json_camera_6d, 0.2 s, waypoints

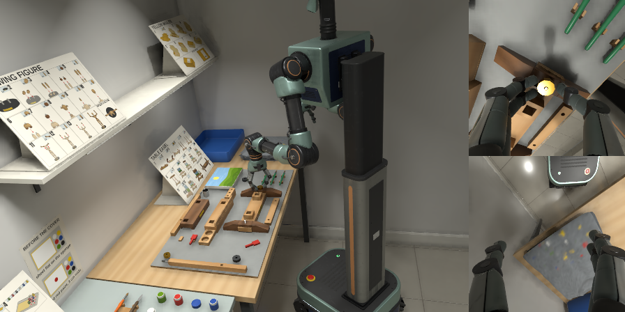R 405 -175 2187, 15 89 42, -77 38 -52, 126, tips 0 -75 146, 12 74 147, -12 74 147. L 124 144 1843, 15 90 42, 97 -22 11, 29, tips 0 24 146, 12 -23 147, -12 -23 147. Base. Camera 992, -15 -89 -42
{"right": {"position": [0.405, -0.175, 2.187], "rotation": [0.623, 0.246, -0.742, -0.767, 0.375, -0.520], "gripper": 0.126, "thumb": [0.000, -0.075, 0.146], "index": [0.012, 0.074, 0.147], "middle": [-0.012, 0.074, 0.147]}, "left": {"position": [0.124, 0.144, 1.843], "rotation": [-0.194, -0.388, 0.901, 0.969, -0.218, 0.115], "gripper": 0.029, "thumb": [0.000, 0.024, 0.146], "index": [0.012, -0.023, 0.147], "middle": [-0.012, -0.023, 0.147]}, "base": [0.000, 0.000, 0.000]}

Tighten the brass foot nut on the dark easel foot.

{"right": {"position": [0.405, -0.175, 2.186], "rotation": [0.623, 0.248, -0.742, -0.768, 0.375, -0.520], "gripper": 0.126, "thumb": [0.000, -0.075, 0.146], "index": [0.012, 0.074, 0.147], "middle": [-0.012, 0.074, 0.147]}, "left": {"position": [0.124, 0.143, 1.843], "rotation": [-0.391, -0.337, 0.857, 0.908, -0.291, 0.300], "gripper": 0.019, "thumb": [0.000, 0.019, 0.146], "index": [0.012, -0.017, 0.147], "middle": [-0.012, -0.018, 0.147]}, "base": [0.000, 0.000, 0.000]}
